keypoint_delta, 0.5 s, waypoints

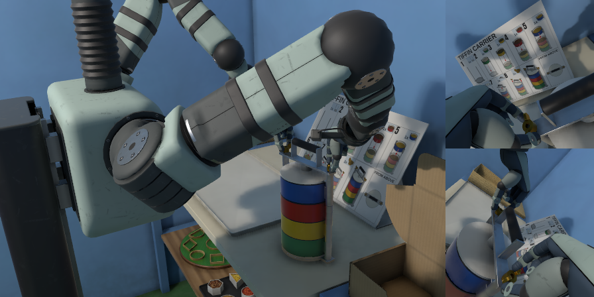R 211 401 901, -14 97 20, 4 -20 98, 9, tips 11 24 104, 13 54 105, 5 37 62, -8 34 56. L 126 402 1027, 12 97 -20, -65 -8 -76, 9, tips 14 -24 105, 12 -55 106, 6 -36 63, -8 -34 55. Base. Camera 654, -2 36 93, 100 6 0

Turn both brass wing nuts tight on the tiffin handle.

R500501501481495507518504492t503500501i500500501m500500500r500500500 L499500501498505519509495482t497499500i501501500m500500500r500500500 B500500500
